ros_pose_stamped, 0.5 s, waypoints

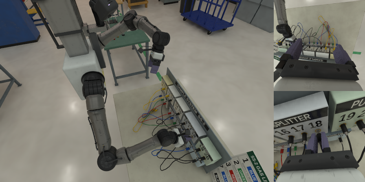R 507 -524 225, 88 -6 -47, -7 -100 0, 14. L 401 -165 524, -34 -21 -92, 17 94 -28, 94. Base. Camera 175 -768 1033, 13 66 -74, 96 -26 -6
right_pose: {position: {x: 0.5071, y: -0.5237, z: 0.2255}, orientation: {x: 0.858, y: -0.029, z: 0.513, w: 0.017}}
right_gripper: {position: 0.0145}
left_pose: {position: {x: 0.4009, y: -0.1653, z: 0.5240}, orientation: {x: -0.109, y: -0.973, z: 0.127, w: 0.161}}
left_gripper: {position: 0.0940}
base: {forward: 0.0000, left: 0.0000, turn_left: 0.000}

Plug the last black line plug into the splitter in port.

right_pose: {position: {x: 0.5299, y: -0.5235, z: 0.2295}, orientation: {x: 0.857, y: -0.029, z: 0.514, w: 0.018}}
right_gripper: {position: 0.0000}
left_pose: {position: {x: 0.4017, y: -0.1663, z: 0.5250}, orientation: {x: -0.109, y: -0.973, z: 0.127, w: 0.161}}
base: {forward: -0.0005, left: 0.0000, turn_left: 0.000}
